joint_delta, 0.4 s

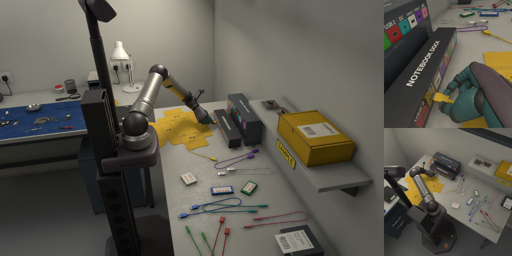R joints -64 68 -13 67 139 -71 7, 516 363 884, 67 -3 -74, -3 -100 2, 3, tips 15 34 124, 16 59 125, 6 45 63, -10 43 56, -22 42 51. Torso joints 725. Base. Camera 151 -1165 1819, 13 84 -53, 98 -17 -4

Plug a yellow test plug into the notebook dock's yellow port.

R492515488491491499527497t506533485i506468483m500500500r500500500l501500500 B500500500
